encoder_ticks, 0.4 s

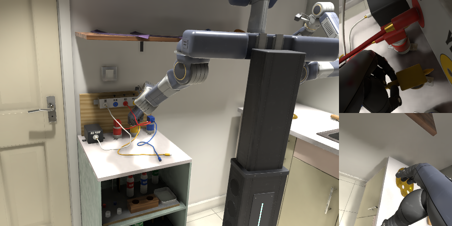R joints 92 101 -42 90 100 -100 7, 371 -439 538, 0 0 -100, 100 0 0, 96, tips 15 -12 123, 21 106 124, 4 106 125, -13 107 122, -28 104 102. L joints 26 56 -54 43 22 -85 125, 628 331 79, 31 -24 -92, 32 -89 34, 0, tips 14 -36 106, 18 -57 109, 7 -45 63, -10 -43 56, -22 -42 51. Torso joints 710. Base. Camera -856 519 640, 92 -24 -31, -23 -97 6
3099,3193,1569,3075,3188,909,2124,96,15,-12,123,21,106,124,4,106,125,-13,107,122,-28,104,102,2340,2684,1432,2540,2296,1076,3475,0,14,-36,106,18,-57,109,7,-45,63,-10,-43,56,-22,-42,51,710,0,0,2048

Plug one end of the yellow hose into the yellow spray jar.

3102,3194,1572,3076,3190,907,2124,96,15,-12,123,21,106,124,4,106,125,-13,107,122,-28,104,102,2364,2676,1406,2581,2306,1062,3487,9,15,-29,106,18,-64,108,7,-44,65,-10,-43,56,-21,-41,51,709,0,0,2048
